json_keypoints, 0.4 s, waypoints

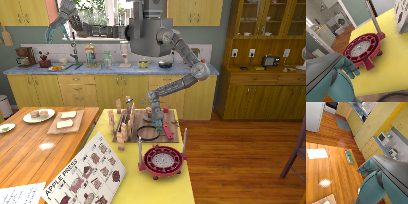R 602 -198 1525, 0 0 -100, 100 0 0, 96, tips 15 -12 123, 21 106 124, 4 106 125, -13 107 122. L 304 348 976, 3 3 -100, -47 -88 -4, 63, tips 15 -7 124, 24 -86 125, 6 -86 125, -10 -40 66. Base. Camera 1124 1054 1692, -67 -60 -44, -67 74 0
{"right": {"points": [601.8, -198.2, 1645.2, 543.7, -198.1, 1525.2, 659.7, -198.1, 1525.1], "thumb": [14.9, -12.0, 123.1], "index": [21.1, 105.6, 124.2], "middle": [3.9, 106.3, 125.3], "ring": [-12.5, 106.7, 121.6]}, "left": {"points": [300.0, 344.7, 1096.0, 284.1, 311.8, 974.3, 323.8, 385.1, 977.9], "thumb": [15.4, -7.4, 124.3], "index": [23.8, -85.8, 125.4], "middle": [6.3, -85.9, 125.2], "ring": [-9.9, -39.9, 65.8]}, "base": [0.0, 0.0, 0.000]}

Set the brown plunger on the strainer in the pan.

{"right": {"points": [601.8, -198.2, 1645.0, 543.8, -198.2, 1525.0, 659.8, -198.2, 1525.0]}, "left": {"points": [206.1, 231.4, 1096.8, 183.1, 199.5, 975.9, 233.7, 266.0, 977.7], "thumb": [15.4, -7.3, 124.3], "index": [23.8, -86.0, 125.4], "middle": [6.3, -86.0, 125.2], "ring": [-9.9, -39.8, 65.8]}}
